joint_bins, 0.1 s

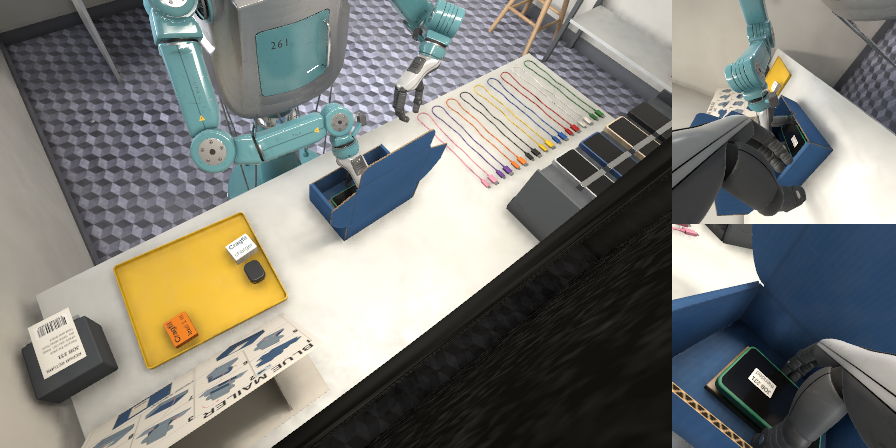R joints 52 15 -74 103 10 -89 72, 470 -7 20, -1 -1 -100, 100 5 -1, 79, tips 15 0 124, 21 94 125, 4 94 125. L joints 20 40 -8 137 68 -87 -42, 393 189 152, 31 1 -95, -13 99 -3, 30, tips 15 -24 124, 21 -69 125, 4 -70 125. Torso joints 265. Base. Camera 892 -429 890, -38 32 -87, 56 83 6

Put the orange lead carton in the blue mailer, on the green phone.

129 128 129 129 129 126 128 209 128 128 128 128 128 128 128 128 128 128 128 128 128 128 128 128 81 128 128 128 128 128 128 128 128 128 128 128 128 128
